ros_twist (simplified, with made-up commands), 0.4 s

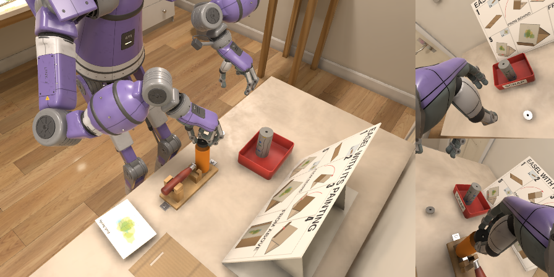R 473 -86 146, 0 1 -100, 72 70 0, 25, tips 16 25 124, 24 65 126, 5 66 125, -10 43 56. L 416 115 185, 0 0 -100, -92 -40 0, 60, tips 15 -9 124, 24 -84 125, 6 -84 125, -10 -40 66. Base. Camera 887 -520 803, -46 50 -74, 72 69 2

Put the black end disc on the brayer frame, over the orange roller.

right_twist: {linear: {x: 0.000, y: 0.000, z: -0.023}, angular: {x: 0.00, y: 0.00, z: 0.00}}
right_gripper: {position: 0.011}
right_thumb: {thumb_x: -0.003, thumb_y: 0.000, thumb_z: 0.000}
right_index: {index_x: 0.000, index_y: 0.000, index_z: 0.000}
right_middle: {middle_x: 0.002, middle_y: 0.002, middle_z: 0.003}
right_ring: {ring_x: 0.000, ring_y: 0.000, ring_z: 0.000}
left_twist: {linear: {x: 0.000, y: 0.000, z: 0.000}, angular: {x: 0.00, y: 0.00, z: 0.00}}
left_gripper: {position: 0.060}
left_thumb: {thumb_x: 0.000, thumb_y: 0.000, thumb_z: 0.000}
left_index: {index_x: 0.000, index_y: 0.000, index_z: 0.000}
left_middle: {middle_x: 0.000, middle_y: 0.000, middle_z: 0.000}
left_ring: {ring_x: 0.000, ring_y: 0.000, ring_z: 0.000}
cmd_vel: {linear: {x: 0.000, y: 0.000}, angular: {z: 0.000}}
